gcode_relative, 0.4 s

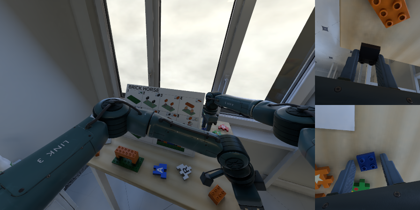R 628 -265 14, 1 -1 -100, 100 1 1, 46. L 273 -263 48, -12 -48 -87, 97 -24 0, 31. Base. Camera 120 3 446, 88 4 -48, 4 -100 0

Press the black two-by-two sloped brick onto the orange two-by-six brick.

T2 G91 G1 X29.9 Y88.5 Z26.0 A-0.2 B0.3 C-0.3 S0.0
